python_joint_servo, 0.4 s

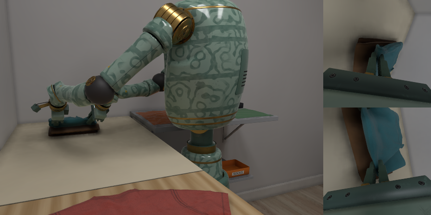R joints 45 -17 -71 58 132 100 -13, 519 95 861, 72 -20 -66, 50 -52 70, 8. L joints 42 31 -42 74 72 -53 -101, 621 197 864, 55 -43 -71, 50 -51 70, 7. Torso joints 373. Base. Camera -248 1047 1125, 38 -91 -17, -92 -39 0
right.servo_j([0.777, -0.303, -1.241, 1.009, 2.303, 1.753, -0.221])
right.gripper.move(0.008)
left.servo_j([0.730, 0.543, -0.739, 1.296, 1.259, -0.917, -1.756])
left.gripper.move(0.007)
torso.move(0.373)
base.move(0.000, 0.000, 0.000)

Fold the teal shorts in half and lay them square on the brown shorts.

right.servo_j([0.792, -0.297, -1.307, 1.015, 2.338, 1.778, -0.183])
right.gripper.move(0.006)
left.servo_j([0.701, 0.561, -0.737, 1.322, 1.249, -0.900, -1.752])
left.gripper.move(0.005)
base.move(0.000, 0.000, -0.001)
